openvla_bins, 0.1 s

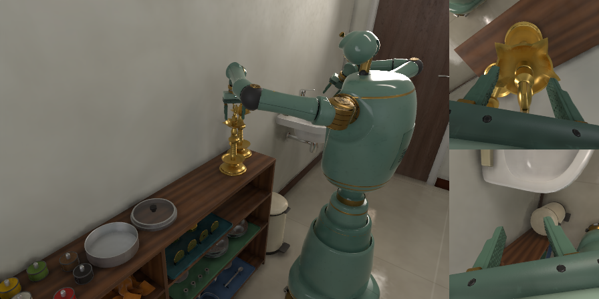R 630 -333 1879, -40 61 68, 85 52 2, 56. L 47 -156 1479, -2 90 45, -99 5 -14, 70. Base. Camera 1621, 2 -89 -45

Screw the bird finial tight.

128 128 128 128 128 128 130 128 128 128 128 126 126 70 128 128 128
